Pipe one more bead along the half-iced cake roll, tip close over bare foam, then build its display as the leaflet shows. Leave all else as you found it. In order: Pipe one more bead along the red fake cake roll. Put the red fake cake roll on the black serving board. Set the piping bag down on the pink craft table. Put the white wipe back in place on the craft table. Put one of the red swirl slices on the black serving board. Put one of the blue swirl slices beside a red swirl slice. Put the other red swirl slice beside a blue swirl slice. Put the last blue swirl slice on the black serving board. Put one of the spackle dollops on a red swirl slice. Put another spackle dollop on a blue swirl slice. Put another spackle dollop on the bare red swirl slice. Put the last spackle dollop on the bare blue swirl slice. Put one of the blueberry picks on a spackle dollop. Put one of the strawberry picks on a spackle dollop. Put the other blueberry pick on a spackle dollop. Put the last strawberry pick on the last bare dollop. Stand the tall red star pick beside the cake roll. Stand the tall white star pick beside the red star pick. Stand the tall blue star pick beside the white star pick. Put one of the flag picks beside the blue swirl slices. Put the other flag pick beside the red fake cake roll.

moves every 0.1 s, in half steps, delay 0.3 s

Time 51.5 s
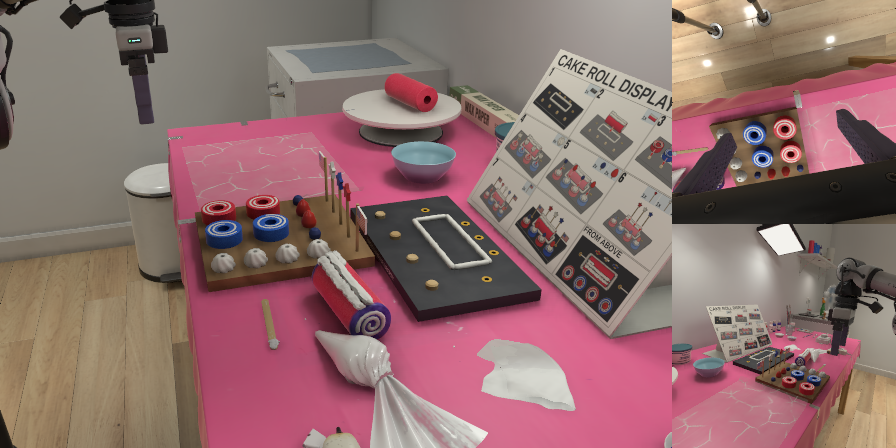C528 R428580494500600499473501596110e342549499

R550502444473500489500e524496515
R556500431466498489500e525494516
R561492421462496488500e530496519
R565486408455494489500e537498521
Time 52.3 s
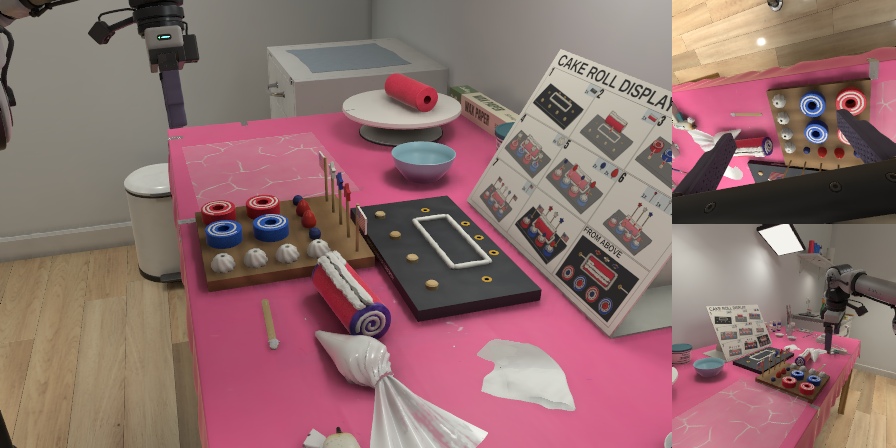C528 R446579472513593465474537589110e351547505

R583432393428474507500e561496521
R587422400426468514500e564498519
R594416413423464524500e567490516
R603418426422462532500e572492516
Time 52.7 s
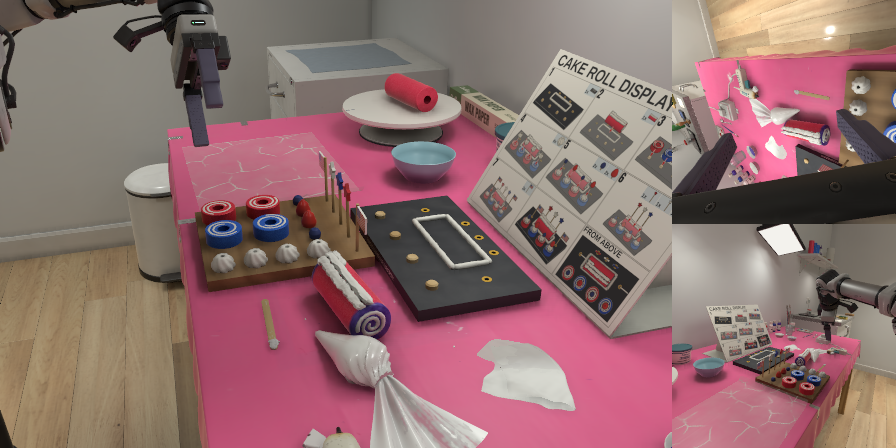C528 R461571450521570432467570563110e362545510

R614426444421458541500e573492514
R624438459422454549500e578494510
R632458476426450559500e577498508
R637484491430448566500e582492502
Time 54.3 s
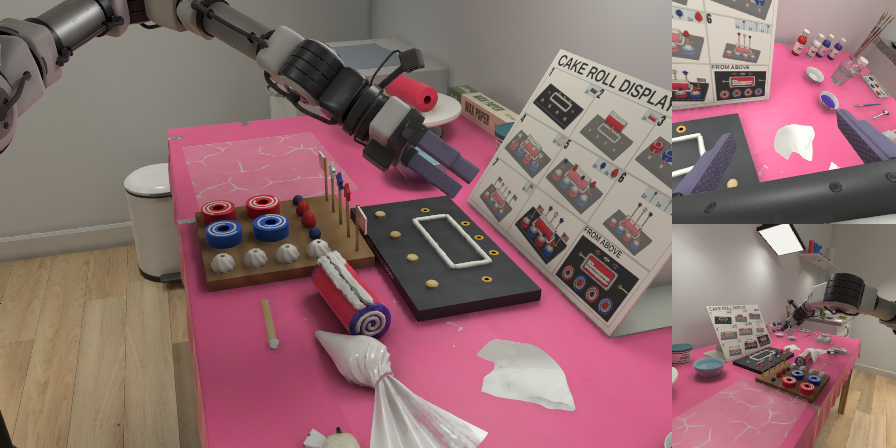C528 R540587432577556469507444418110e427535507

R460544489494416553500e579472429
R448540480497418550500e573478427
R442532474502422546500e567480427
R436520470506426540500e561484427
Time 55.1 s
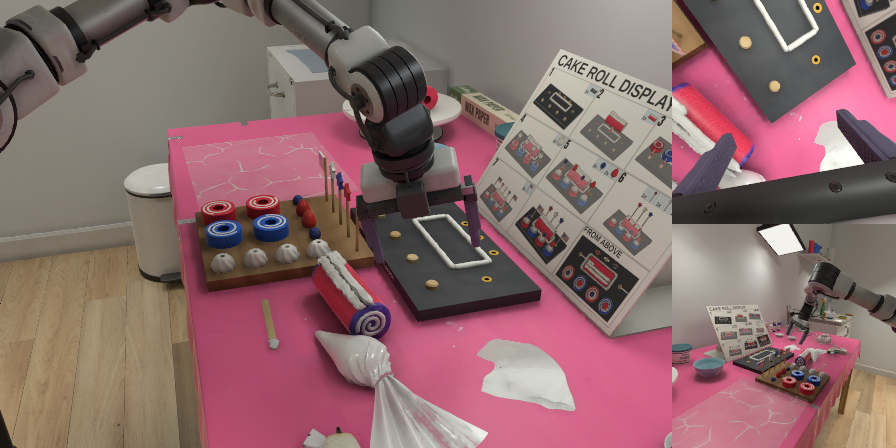C528 R527606428520596520598480495110e458525482

R448478468520456520500e528490443
R453476470521462518500
R460476472520468514500
R468476476517474513500
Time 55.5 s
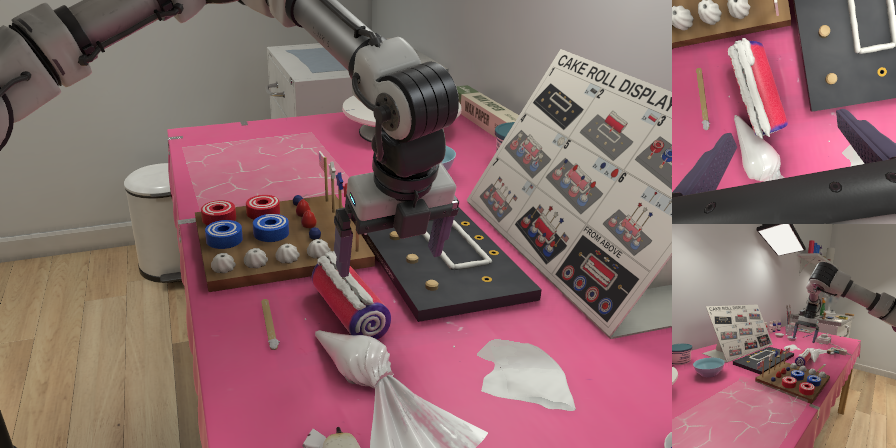C528 R515605421490594534594498534110e466522469

R474478480514480510500
R479482484513484506500
R485488488510488505500
R491492493
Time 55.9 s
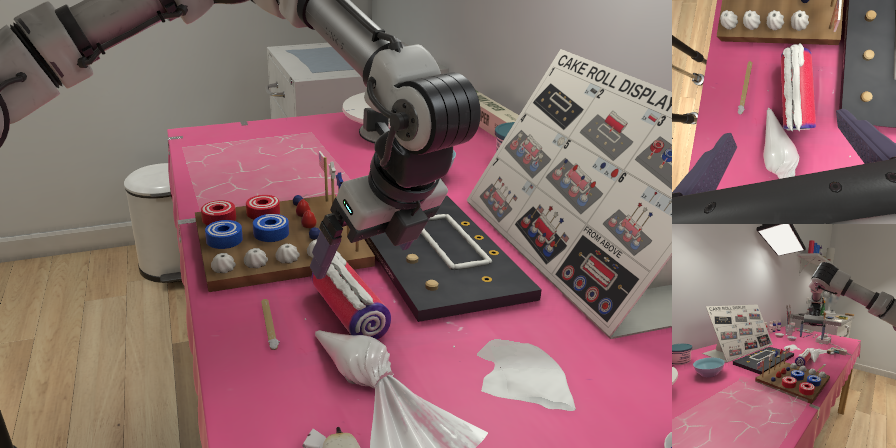C528 R506600416471586542583501555110e470521460

hold
R497498499
hold
hold
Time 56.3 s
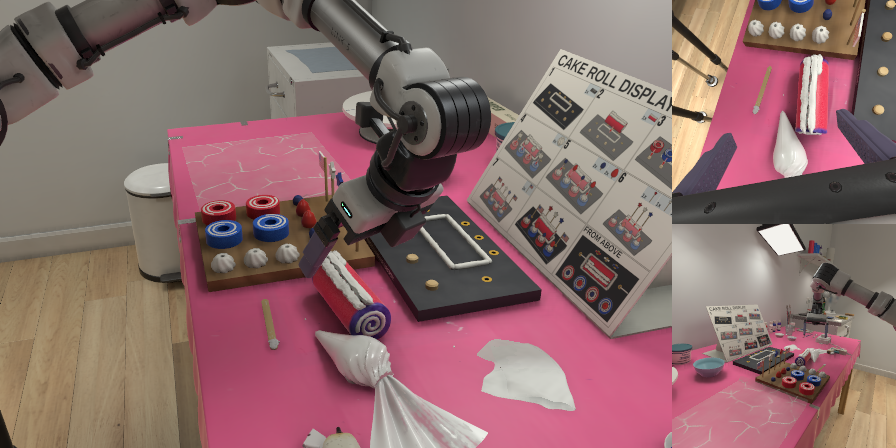C528 R503597413465582545578500562110e472521456

R501520496505500502466
R503540490509500507500e521526471
R504568482513500512500e534550454
R504586477516500514500e540566441
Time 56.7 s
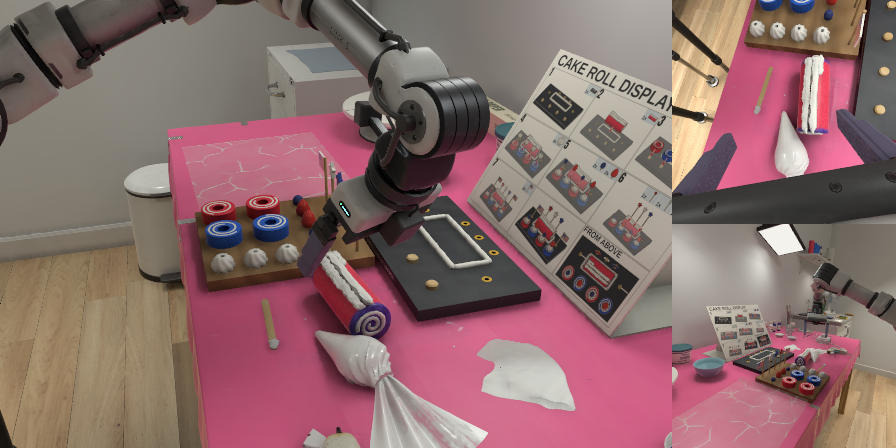C528 R503596413465582545578500562110e472521456

R503596480519500512500e539578437
R503590484519500512500e531578440
R501578491517500511500e524574449
R499566498512502510500e515558460
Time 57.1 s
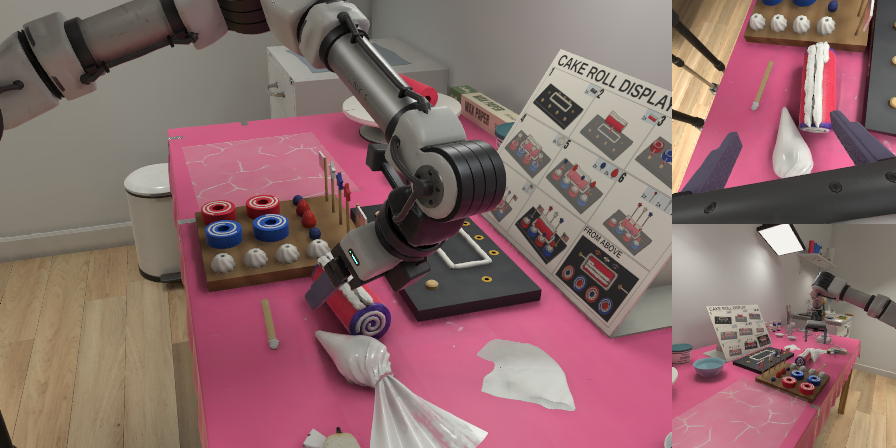C528 R503608410459575551578501562090e478530448

R498548501506502506500
R498534501
R500516500
R500506500
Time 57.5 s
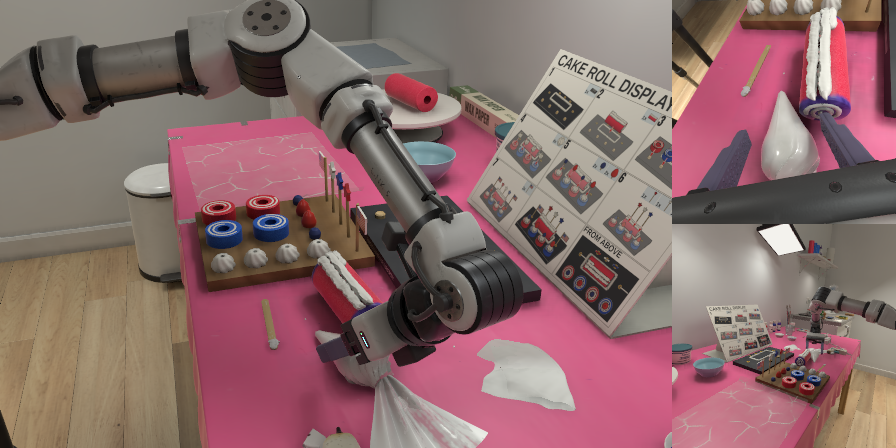C528 R504625408453565559578500562076e483544437

hold
R500500500500500500468
hold
hold
hold
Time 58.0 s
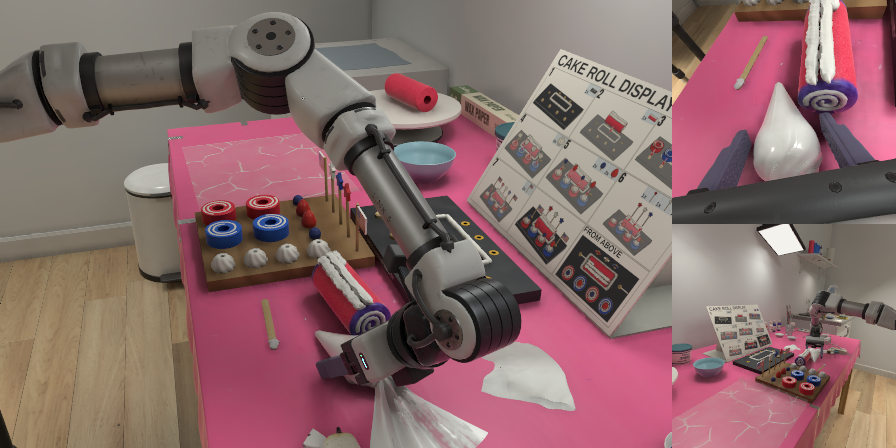C528 R503629408452564560579500562076e484548436

hold
hold
hold
hold
R500490500
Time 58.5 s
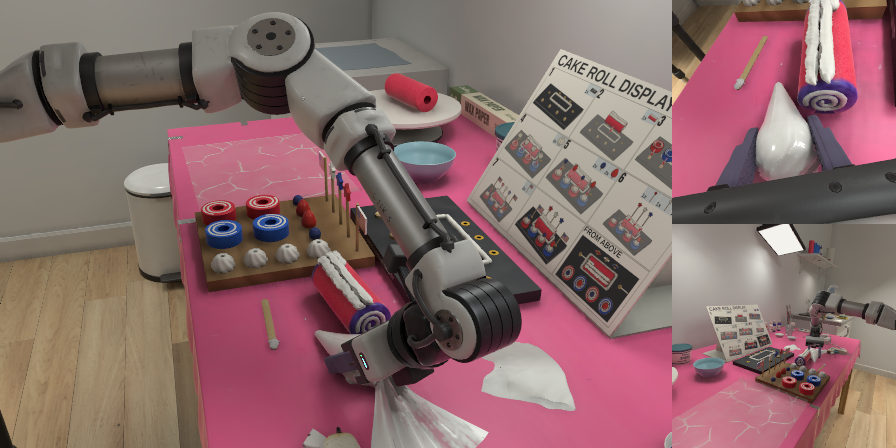C528 R503629408452564560579500562047e484548436

R500470500
R501446502496502495500
R503426503488504490500e483430536
R506422511477508485500
R509426518472512480500
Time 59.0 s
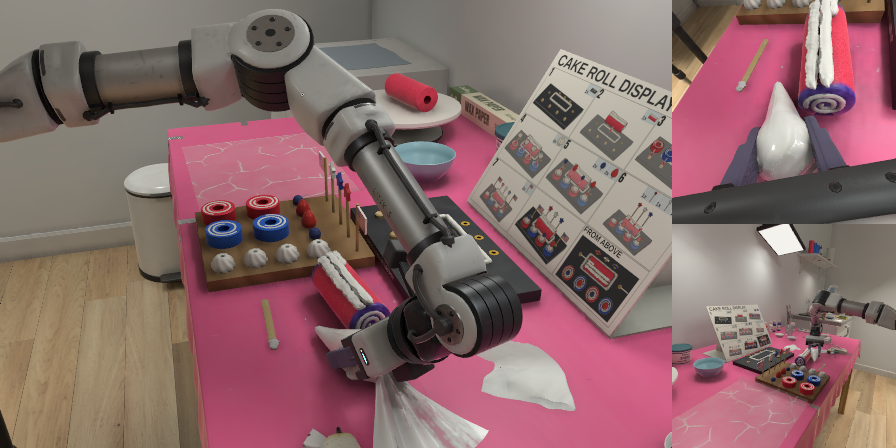C528 R503627408452564560579500562046e484546436

R510438533469512479500
R512448545469512479500
R512458555468512482500e444468610
R512468564468514482500e439492618
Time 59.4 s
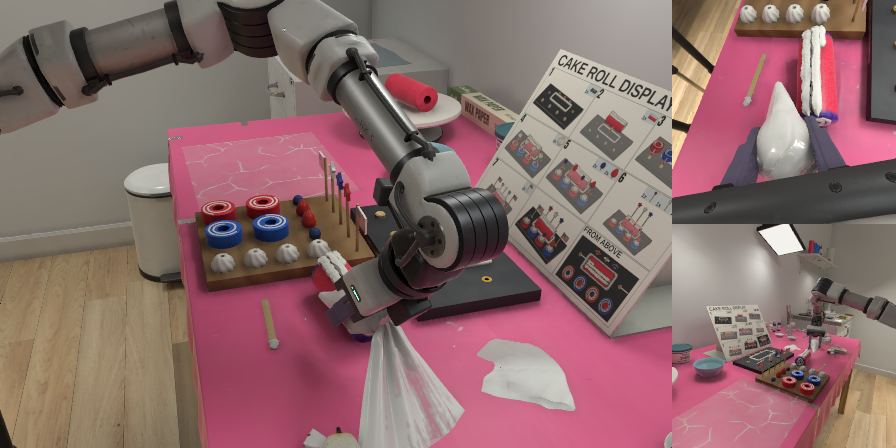C528 R504612410463576553582500557046e479532447

R516470579465512481500e429516634
R517472594463510481500e417520636
R514480591466508483500e419524617
R511482600467506484500e412522609
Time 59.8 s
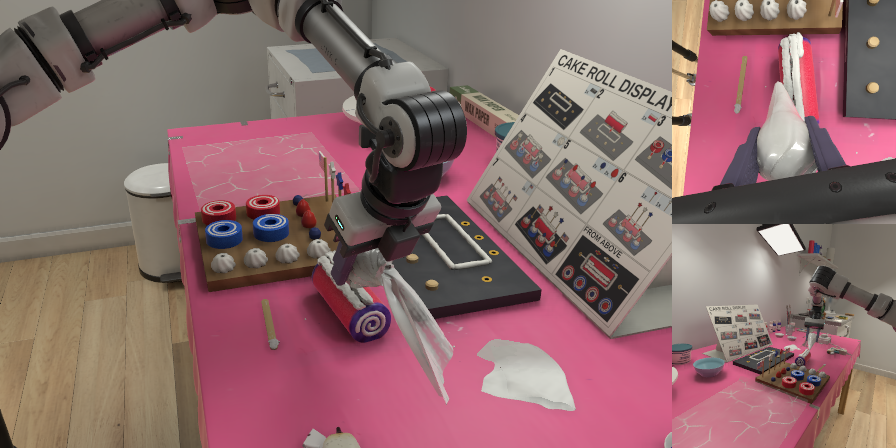C528 R506604416478590538588501548046e469524465

R507490583470506487500e424522585
R502502540480506492500
R506510506492504496500
R504506499
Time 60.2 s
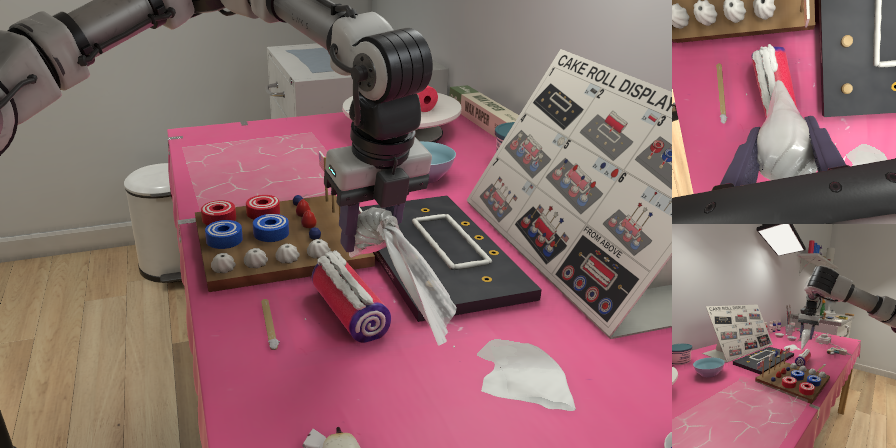C528 R510600432492598518591500541045e453528489

hold
hold
hold
hold
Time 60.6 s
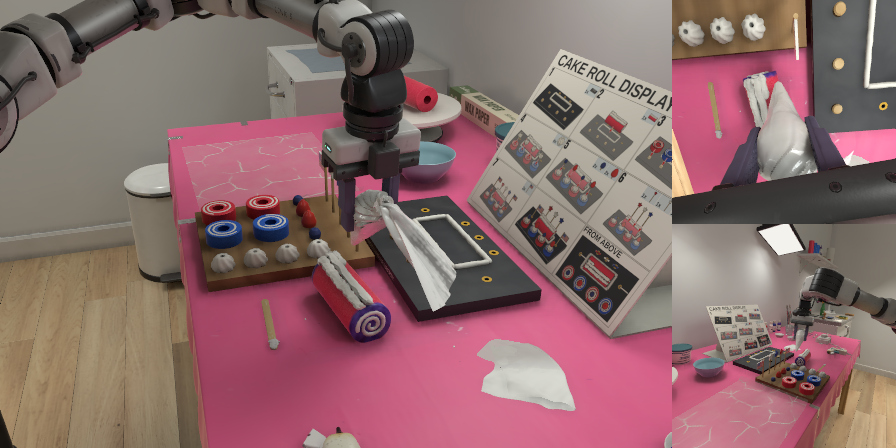C528 R510600438496600509592500539045e447531495

hold
R496506499
R489512500498500501500
R487516500
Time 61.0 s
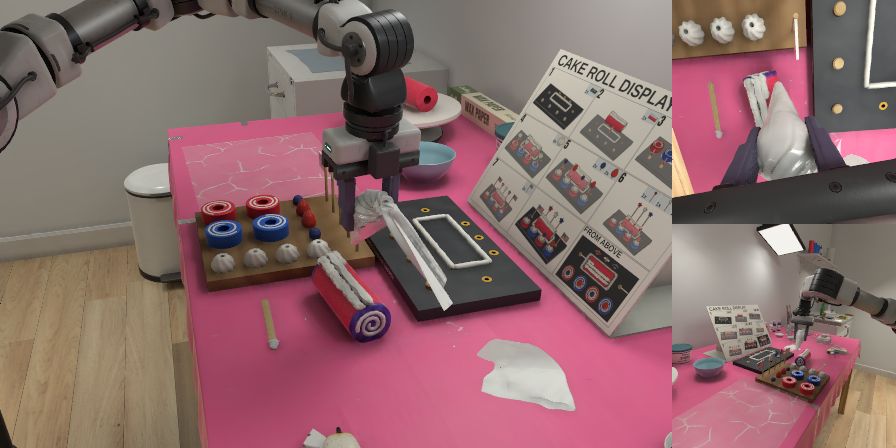C528 R510600438496600509592500539045e447531495

R487514500
hold
hold
R500500500
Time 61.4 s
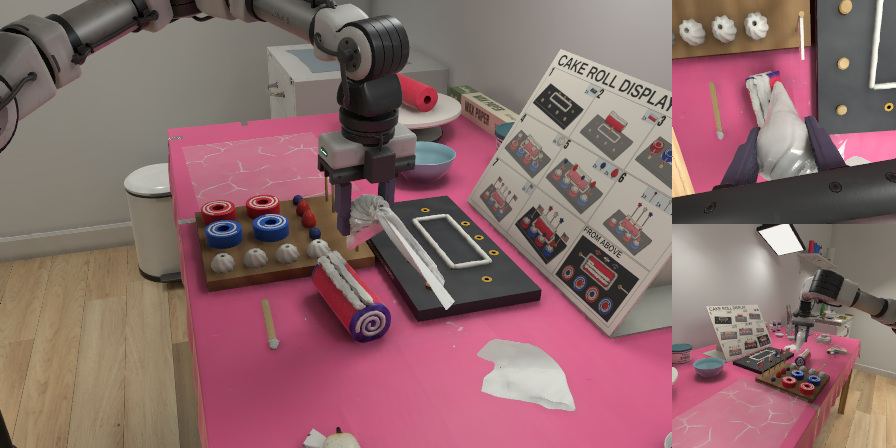C528 R508602438496600508592500539045e446532496

R500500500500500500490
R500500500500500500490
R499500498500500500490
hold
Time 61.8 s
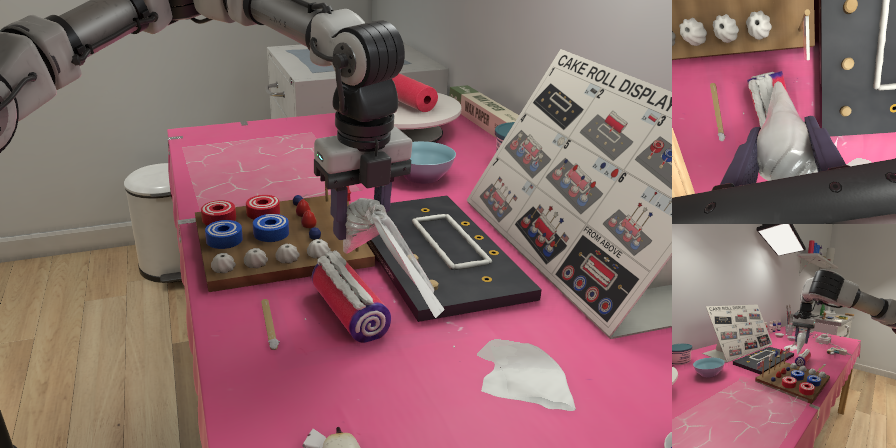C528 R507603438496600508592500539045e446532496

hold
hold
hold
hold
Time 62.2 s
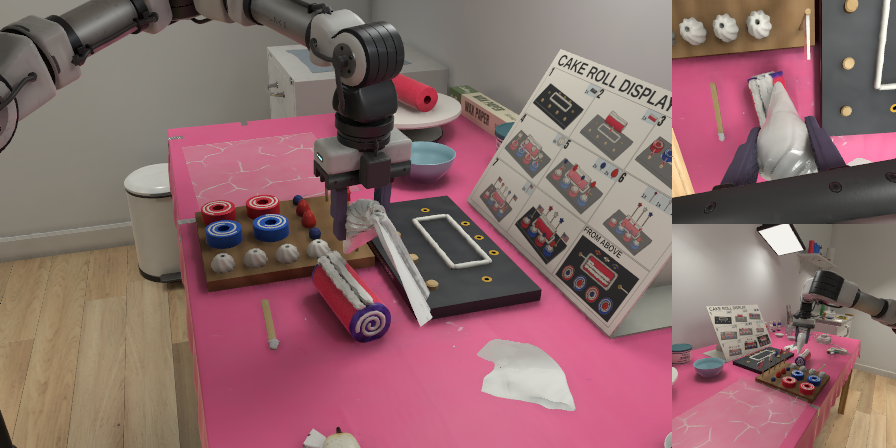C528 R507604438496600508592500539045e446532496

hold
hold
R502500499500500500490
R502500499500500500490
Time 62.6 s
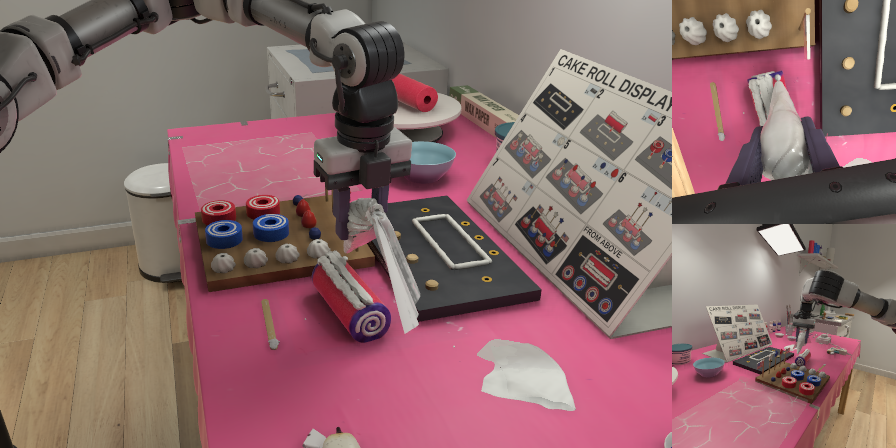C528 R507604438496600508592500539038e446532496

R501500497500500500490
R502498495
R504498492500500500504
R504500492500500500506
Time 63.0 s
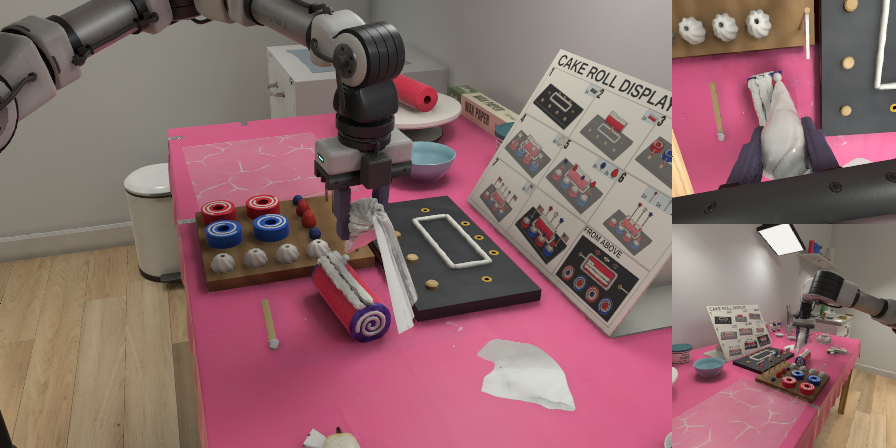C528 R508604438496600508592500539038e446533496

hold
hold
R500500500
R499500498500500500497
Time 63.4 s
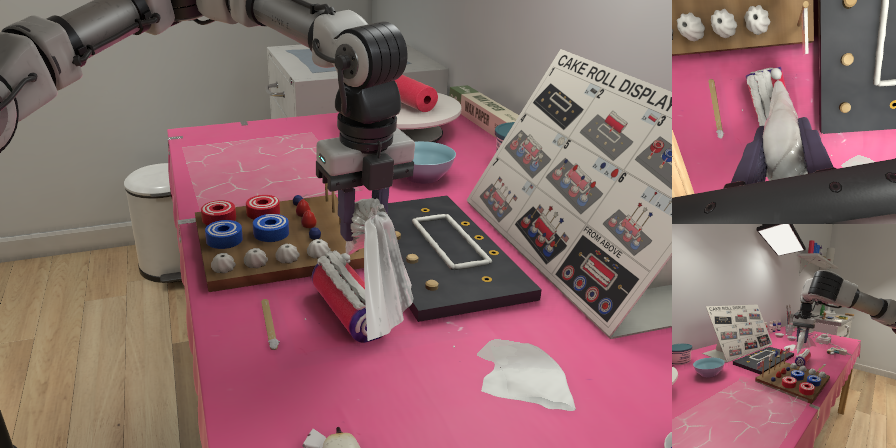C528 R508604436496600508592500539037e447533496

R501498496
R502498493
R504498492
R504500492
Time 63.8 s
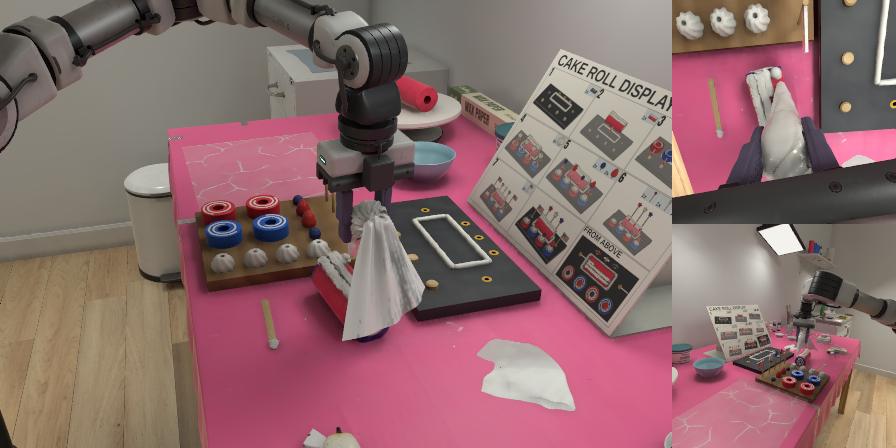C528 R508604436496600508592500539038e447533496

R504500492
R502500493
R502498495
R502498495
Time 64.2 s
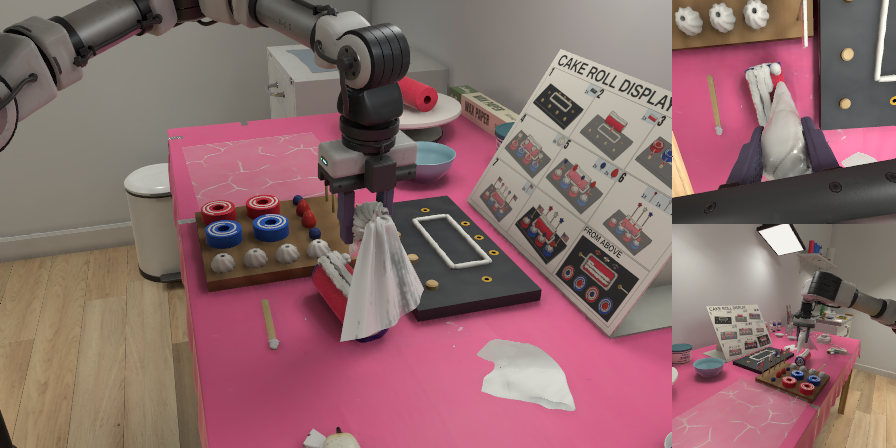C528 R509604435496600508592500539038e448533495

R502500495
R502500493
R504500492
R504500492
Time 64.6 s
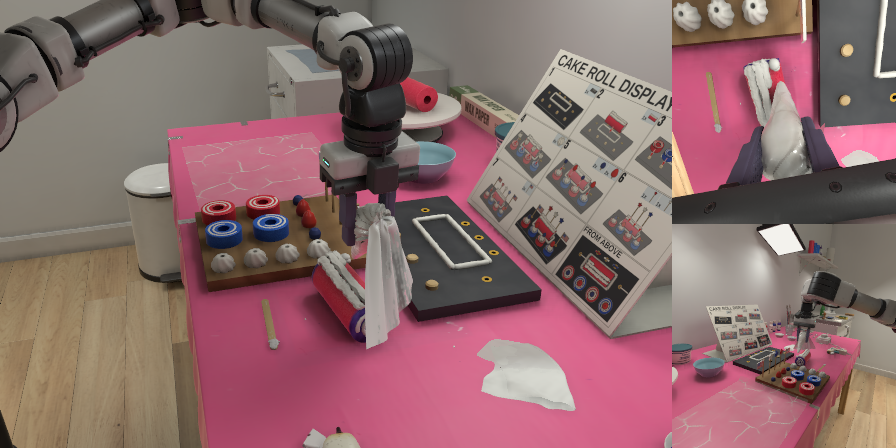C528 R509603433496600508592500539038e449533494

R502500493
R502498495
R502498495
R502498493
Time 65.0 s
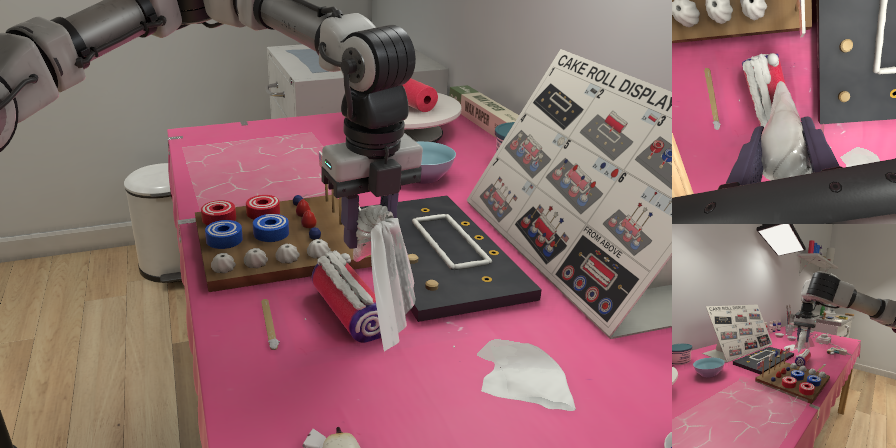C528 R510604432496600508592500539038e450533493

R500500494
R500500494
R500500494
R502498493
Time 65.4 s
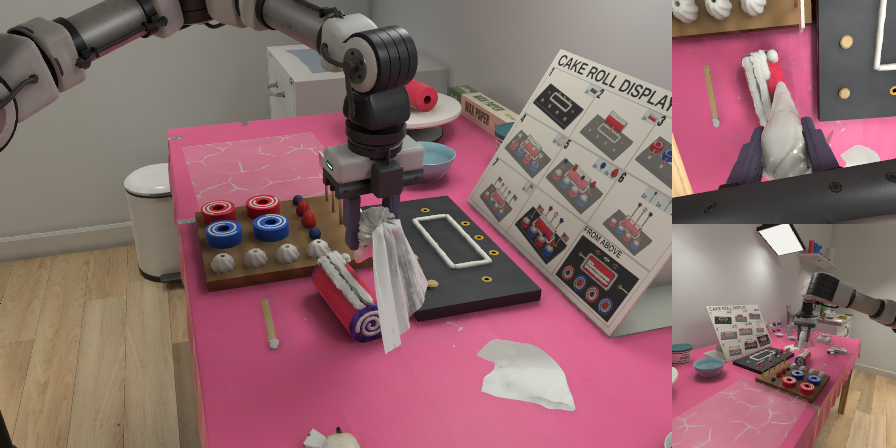C528 R510603431496600508592500539038e451533492

R502498493
R502498493
R500500494
R500500494
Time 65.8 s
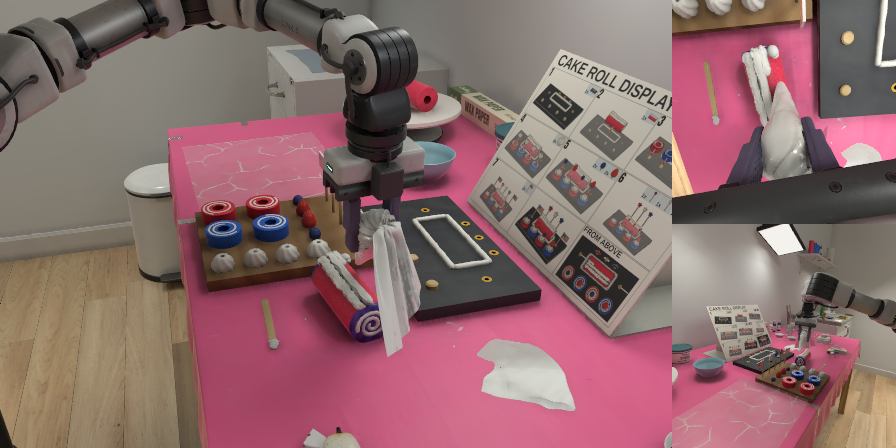C528 R510603429496600508592500539038e452534492

hold
hold
hold
hold
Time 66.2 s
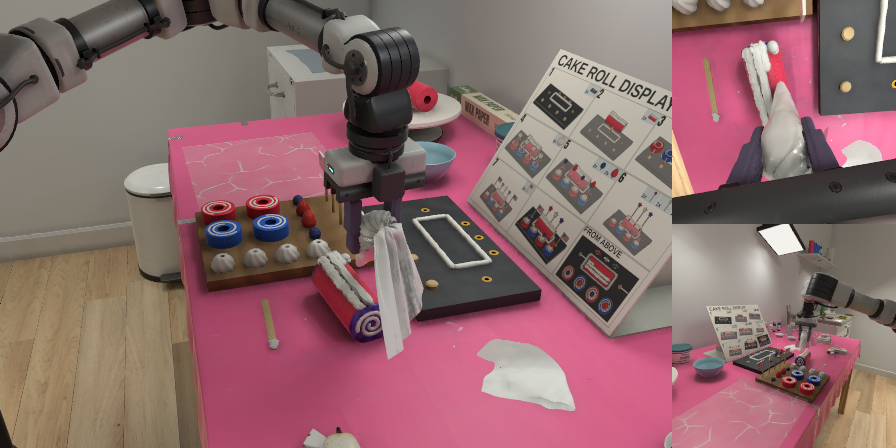C528 R510603428496600508592500539038e453534491

R495498510
R493496522e483492512
R489498529e478492516
R489500527e478494516
R490502525
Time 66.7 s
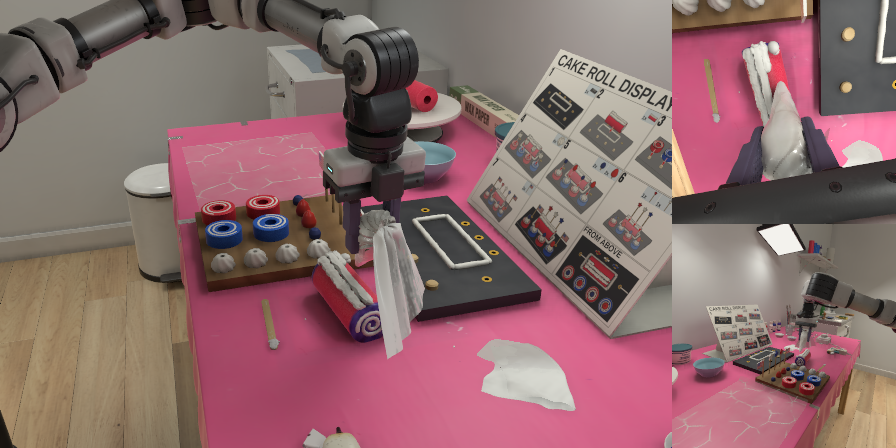C528 R510603429496600508592500539038e453534491

R491500522
R495500515
hold
hold
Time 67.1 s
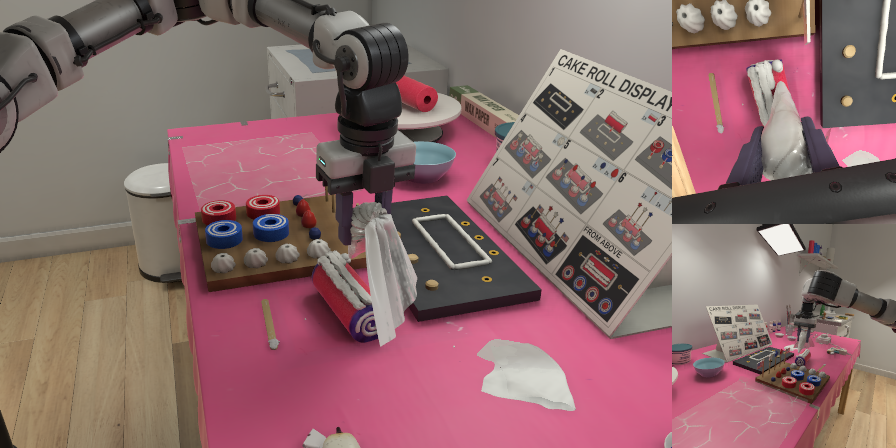C528 R508603435496600508592500539038e448533495

R500500500502500499497
hold
hold
R501500497
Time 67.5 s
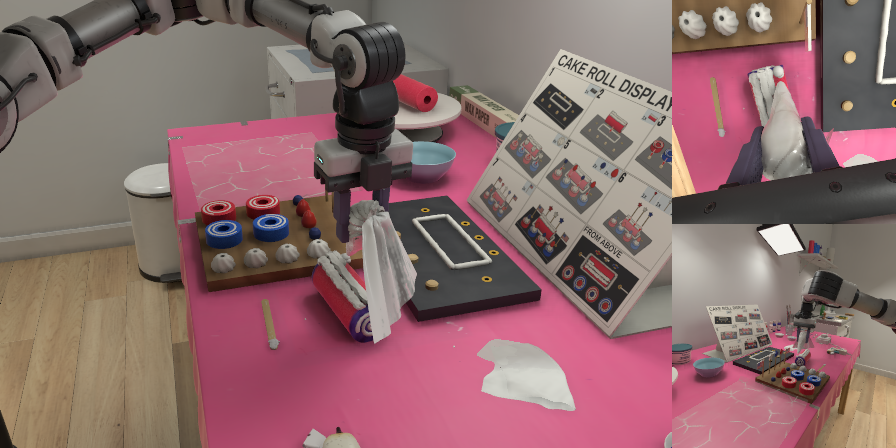C528 R507603436496600508592500539038e447533496

hold
hold
R501498497
R502498495
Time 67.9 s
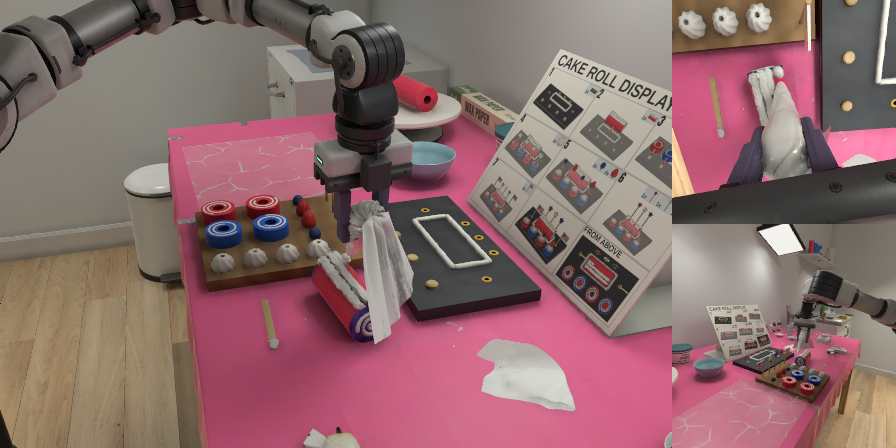C528 R508603435497600508592500539037e447533495

R502500493
R502500495
R502500495
R502498495
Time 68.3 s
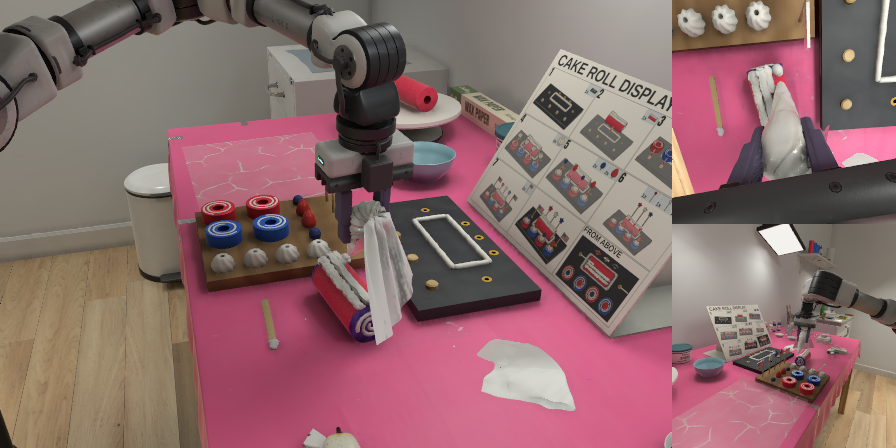C528 R508603435497600508592500539037e448533495

R502500493
R502500493
R502500495
R502498495
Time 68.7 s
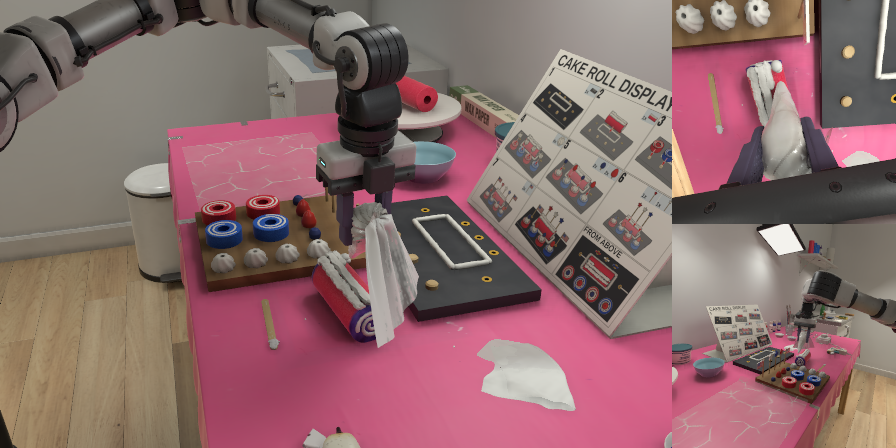C528 R508603434497600508592500539037e449533494

R502498495
R501500497
hold
hold
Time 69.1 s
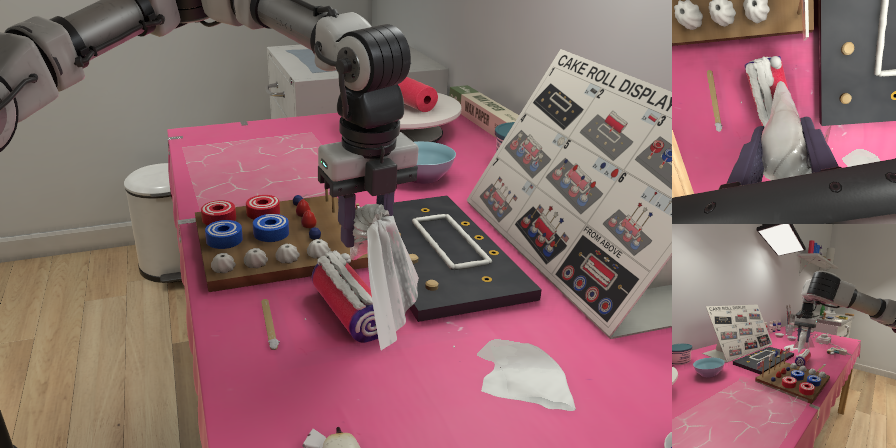C528 R509603432497600508592500539037e450533494

hold
hold
R496500506500500500496
R494500513
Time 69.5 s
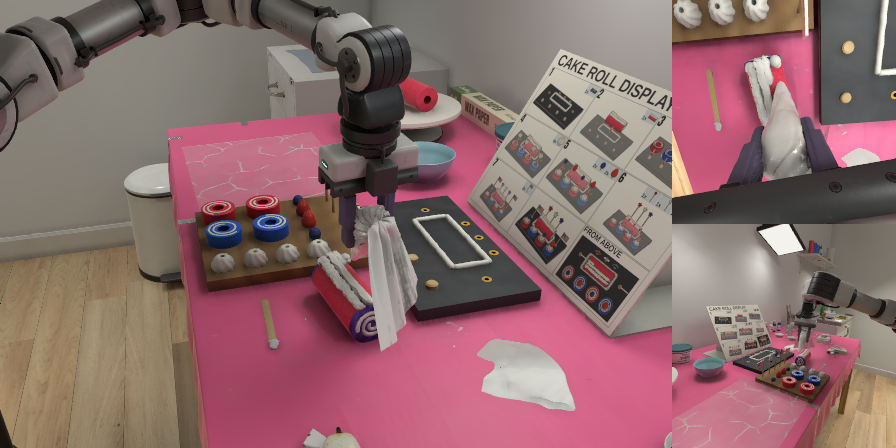C528 R509603432497600508592500539037e450533494

R493500515
R493498515500500500496
hold
R500500500
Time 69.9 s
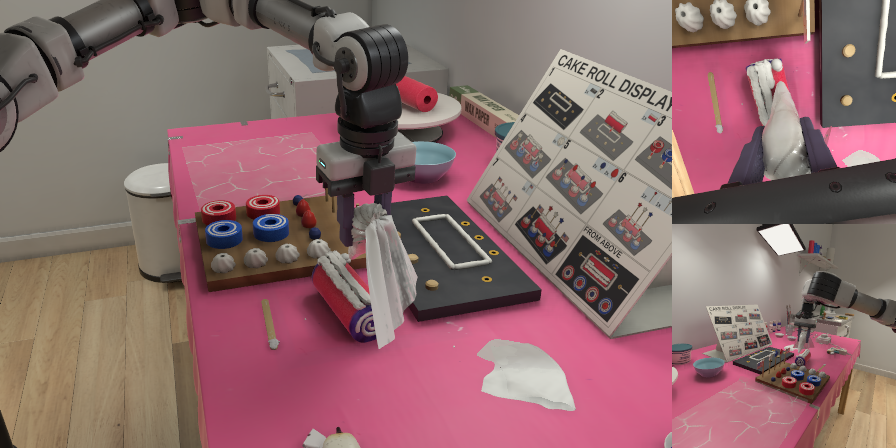C528 R508604433497600508592500539036e449533494

R502500495
R502500495500500500496
R502498495e502492495
R502500495500500500506
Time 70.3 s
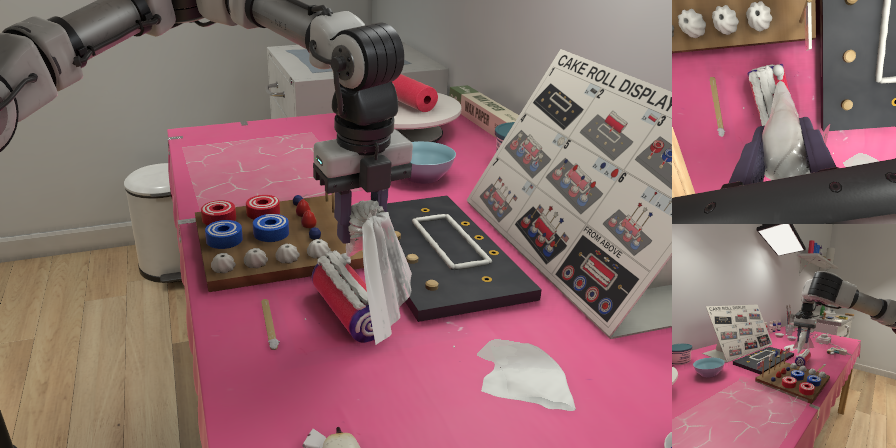C528 R507604435497600508592500539035e447533496

R502500495
R501500496
R501500496
R502500495
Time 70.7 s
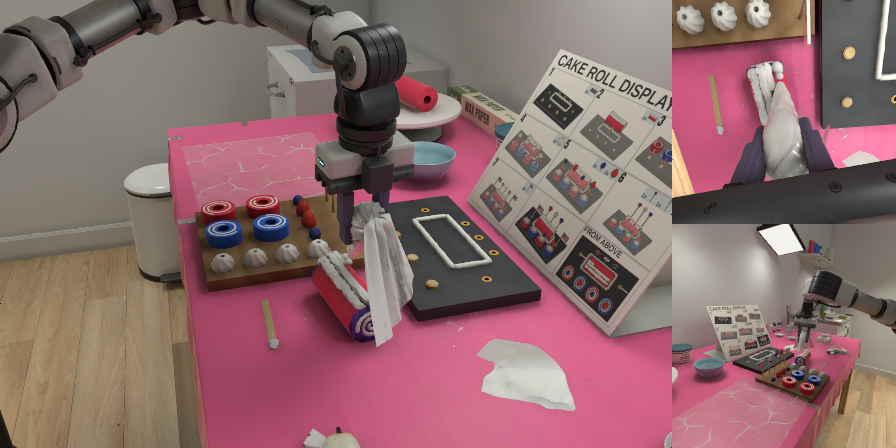C528 R508603434497600508592500539033e448532495

R502500495
R502498495
R502498495
R502500495
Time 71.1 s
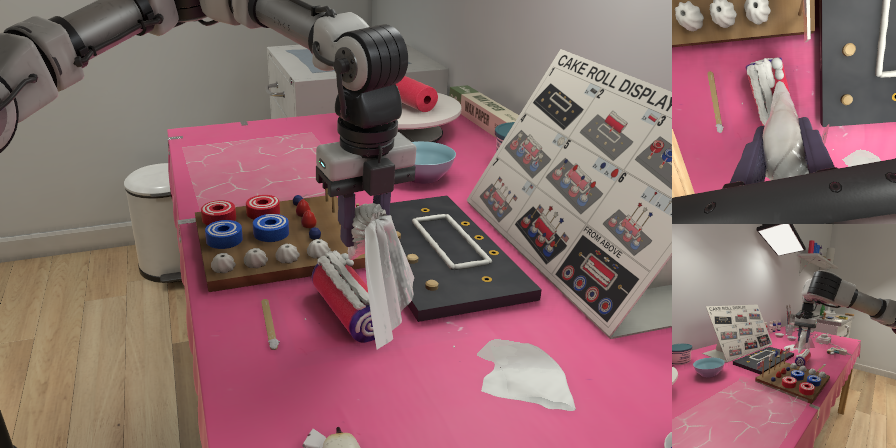C528 R508604433497600508592500539033e449533494

R501500497
hold
hold
R501500497
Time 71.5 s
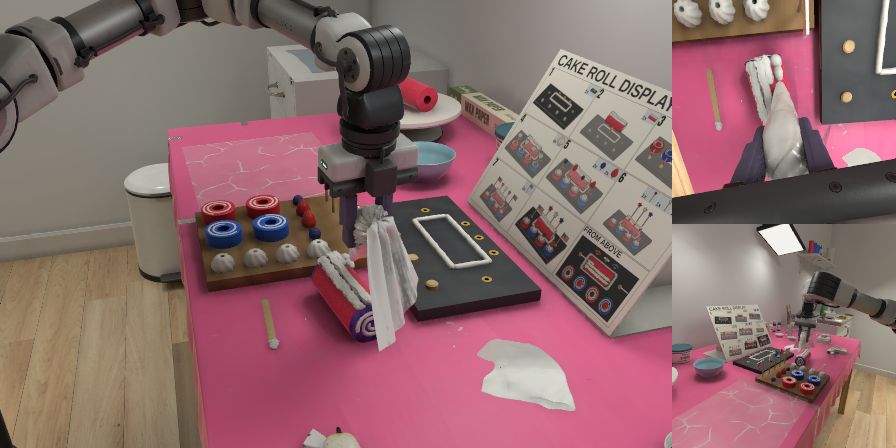C528 R509604432497600508592500539033e450533493

R503500497
R502500495
R502500495
R502498493
R502498495
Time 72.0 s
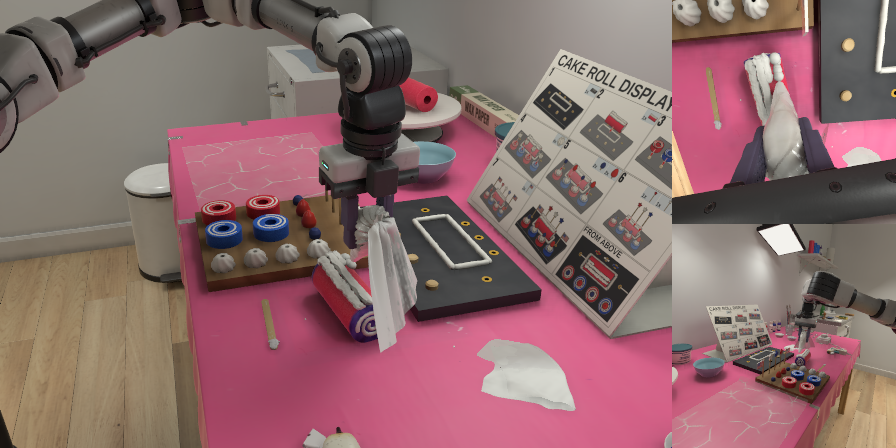C528 R509604432497600508592500539033e450533493

R500498494
R501500496
R500500494
R502500493
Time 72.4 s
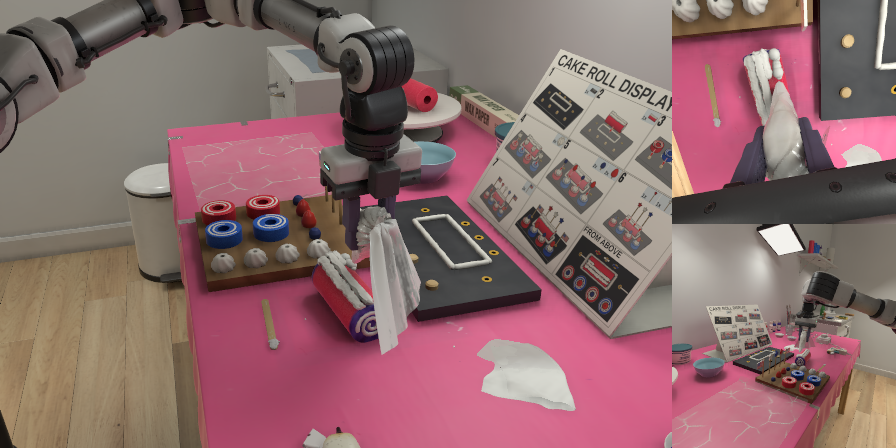C528 R510603430497600508592500539033e451533492

R502498493
R500498494
R500498494
R500500494
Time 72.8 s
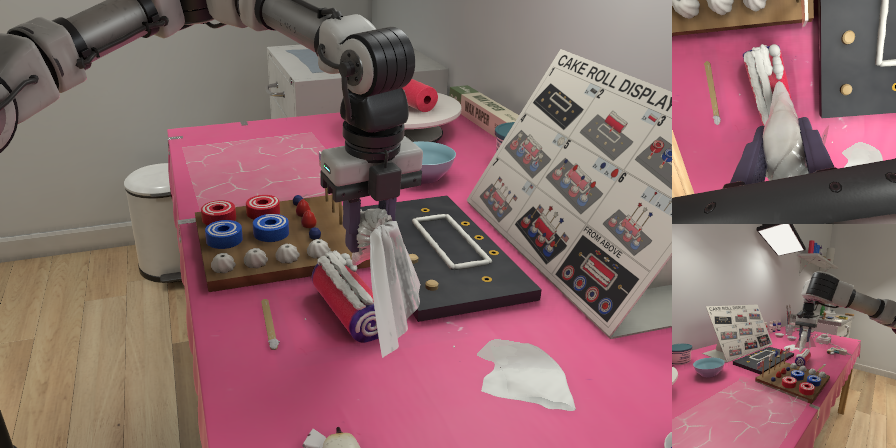C528 R510603429497600508592500539032e452533492

R502500495
R501500496
R500498494
R500498494
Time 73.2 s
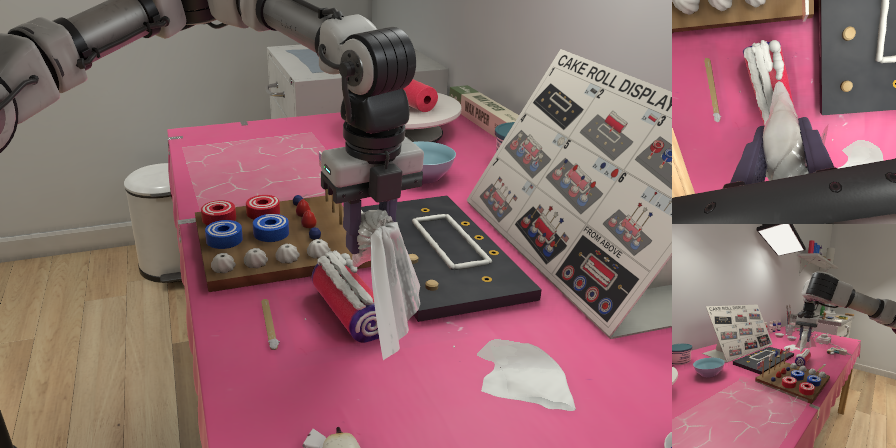C528 R510603428497600508592500539032e453533491

R502498493
R502500495
R502500495
R502500495
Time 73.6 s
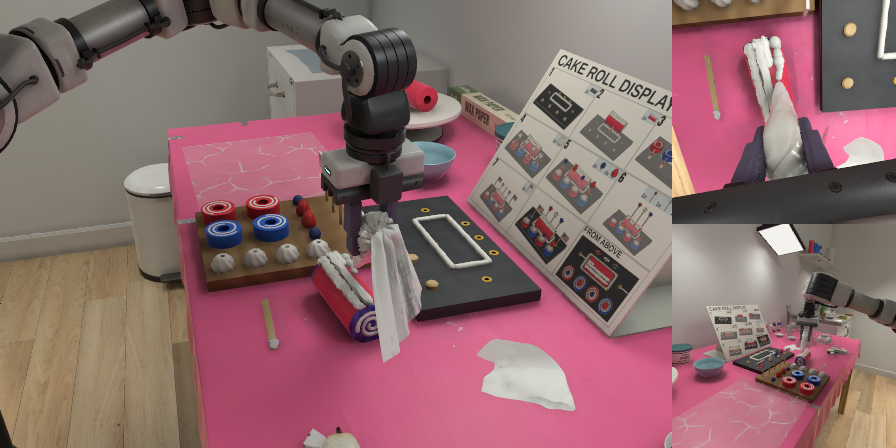C528 R510603427497600508592500539032e453533490

R502498495
R502500495
R502500495
R502500495
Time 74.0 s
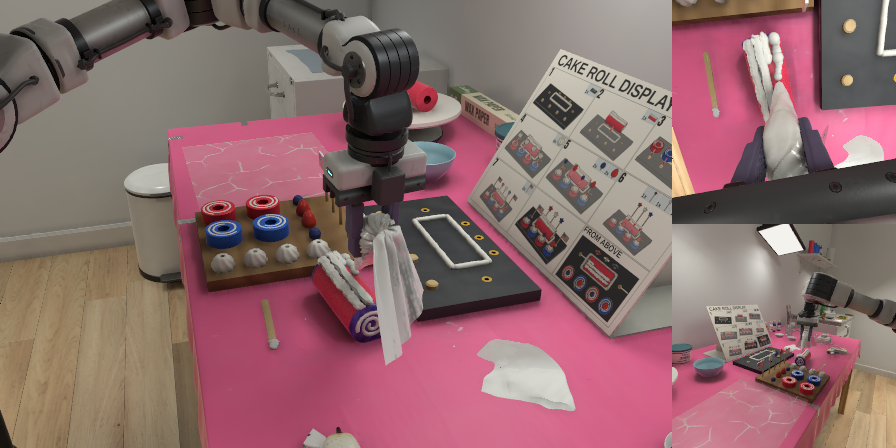C528 R510603426497600508592500539032e454533490

hold
hold
hold
hold
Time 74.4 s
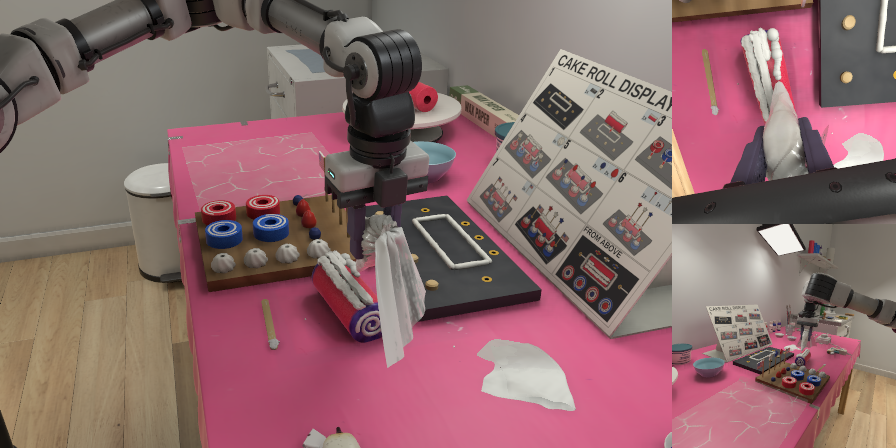C528 R511603425497600508592500539032e455534489

R501500497e501494497
R503498497e502492495
R502498495
R502500495
R502500495
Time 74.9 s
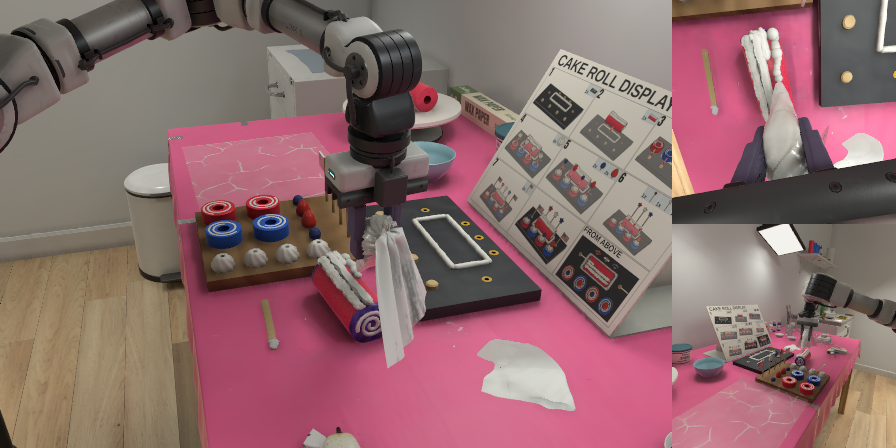C528 R511603424497600508592500539032e455533489

R502500495
R502500495
R502500495
R502500495
